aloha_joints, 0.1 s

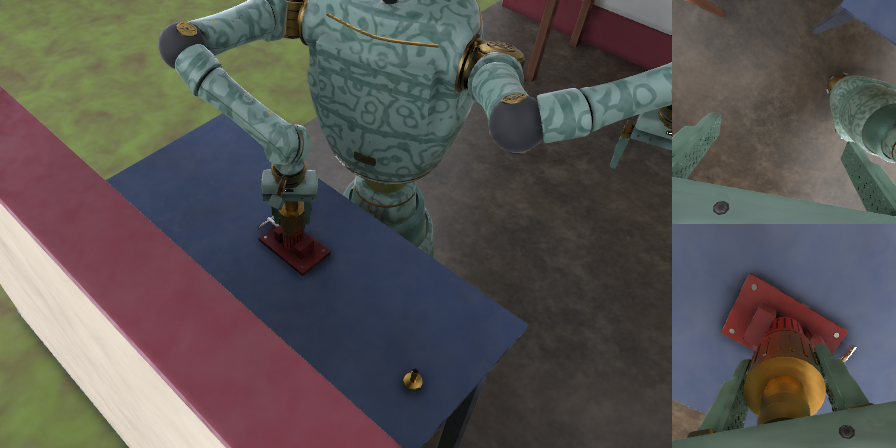R joints 111 17 -113 106 -106 81 -146, 424 -42 106, 0 0 -100, 46 -89 0, 54. L joints 116 16 65 109 21 127 4, 181 580 324, 0 0 -100, 0 -100 0, 110. Torso joints 319. Base. Camera 1171 455 1099, -59 -31 -75, -47 88 1
[2.025, 0.271, 1.139, 1.903, 0.371, 2.222, 0.067, 1.00, 1.929, 0.303, -1.968, 1.849, -1.853, 1.417, -2.545, 0.49, 0.319, 0.000, 0.000, 0.000]

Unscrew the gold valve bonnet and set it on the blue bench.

[2.024, 0.271, 1.140, 1.903, 0.371, 2.222, 0.067, 1.00, 1.918, 0.302, -1.958, 1.843, -1.865, 1.444, -2.330, 0.71, 0.319, 0.000, 0.000, 0.000]
